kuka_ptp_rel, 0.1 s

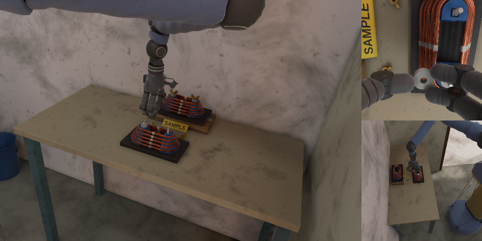R joints 83 77 -102 109 -71 -9 -39, 583 -576 124, 1 0 -100, -94 34 -1, 14, tips 0 -20 158, 15 19 160, -15 15 160. Torso joints 845. Base. Camera -435 -689 702, 86 0 -51, 5 -99 9

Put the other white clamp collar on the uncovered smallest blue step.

PTP_REL {A1 -0.31, A2 0.80, A3 0.03, A4 -0.17, A5 0.31, A6 0.02, A7 -0.99}
GRIP(0.2)
